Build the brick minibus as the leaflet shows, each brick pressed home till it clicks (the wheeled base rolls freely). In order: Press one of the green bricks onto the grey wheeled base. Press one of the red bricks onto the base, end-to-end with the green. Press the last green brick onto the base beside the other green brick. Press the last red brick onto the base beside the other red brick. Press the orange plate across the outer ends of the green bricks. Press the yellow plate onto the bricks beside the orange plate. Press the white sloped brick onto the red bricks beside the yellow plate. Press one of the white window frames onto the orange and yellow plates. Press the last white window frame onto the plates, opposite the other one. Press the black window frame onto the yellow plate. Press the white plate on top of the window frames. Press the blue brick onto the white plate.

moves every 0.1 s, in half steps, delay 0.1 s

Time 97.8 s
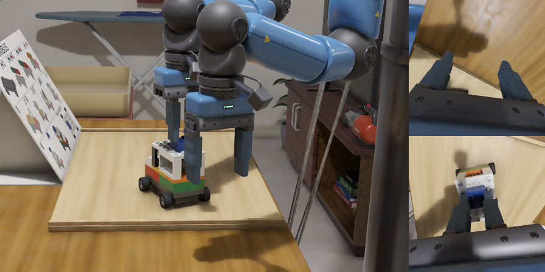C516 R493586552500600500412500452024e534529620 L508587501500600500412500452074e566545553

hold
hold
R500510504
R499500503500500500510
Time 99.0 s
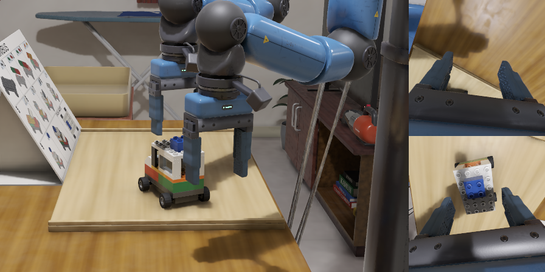C516 R490582557500600500412500452085e534530623 L508587501500600500412500452074e566545553

R466462558
R465462556
R473466547
R482472532
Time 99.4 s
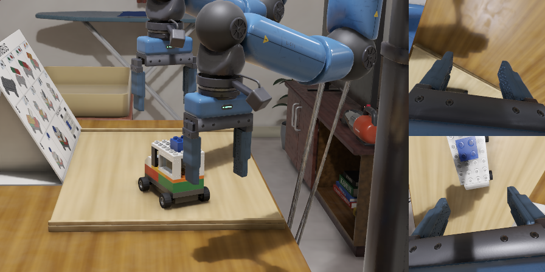C516 R483574569500600499412500452094e532533629 L508587501500600500412500452074e566545553

R491484516
hold
hold
hold
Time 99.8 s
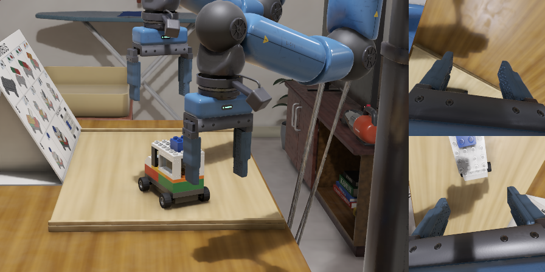C516 R481571572500600500412500452094e531533631 L508587501500600500412500452074e566545553

hold
hold
hold
hold
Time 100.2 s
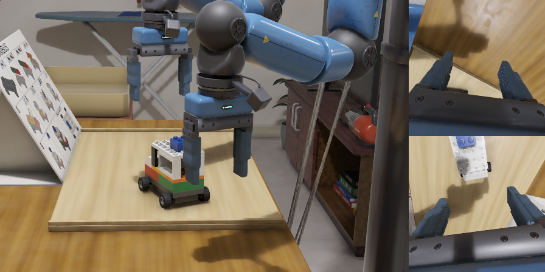C516 R481571572500600500412500452094e531533630 L508587501500600500412500452074e566545553

hold
hold
hold
hold
